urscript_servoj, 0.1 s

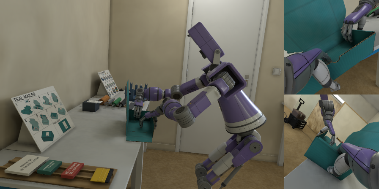R joints 81 20 -29 42 91 -88 -98, 593 -121 811, 6 34 -94, -14 93 33, 7, tips 15 36 124, 21 57 124, 4 58 123, -12 60 121. L joints 76 33 -76 114 12 -78 83, 498 24 795, 11 -14 -98, -99 -3 -11, 73, tips 15 -3 124, 21 -90 126, 5 -91 125, -13 -92 122. Torso joints 395. Base. Camera 348 1611 1314, 13 -97 -19, -99 -14 6
servoj([1.4188, 0.3427, -0.5100, 0.7351, 1.5932, -1.5421, -1.7103]) # right
rq_move(237) # right
set_thumb([0.015, 0.036, 0.124]) # right
set_index([0.021, 0.057, 0.124]) # right
set_middle([0.004, 0.058, 0.123]) # right
set_ring([-0.012, 0.060, 0.121]) # right
servoj([1.3237, 0.5710, -1.3291, 1.9955, 0.2084, -1.3574, 1.4498]) # left
rq_move(62) # left
set_thumb([0.015, -0.003, 0.124]) # left
set_index([0.021, -0.090, 0.126]) # left
set_middle([0.005, -0.091, 0.125]) # left
set_ring([-0.013, -0.092, 0.122]) # left
set_torso([0.395])
set_base([0.000, 0.000, 0.0000])

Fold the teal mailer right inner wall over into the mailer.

servoj([1.3223, 0.3968, -0.4886, 0.9515, 1.5756, -1.4631, -1.6884]) # right
rq_move(255) # right
set_thumb([0.015, 0.050, 0.119]) # right
set_index([0.021, 0.055, 0.123]) # right
set_middle([0.004, 0.055, 0.122]) # right
set_ring([-0.012, 0.059, 0.120]) # right
servoj([1.3184, 0.5716, -1.3283, 1.9784, 0.2383, -1.3551, 1.4473]) # left
rq_move(72) # left
set_index([0.021, -0.090, 0.125]) # left
set_middle([0.002, -0.083, 0.126]) # left
set_ring([-0.012, -0.091, 0.122]) # left
set_base([0.000, 0.000, 0.0002])
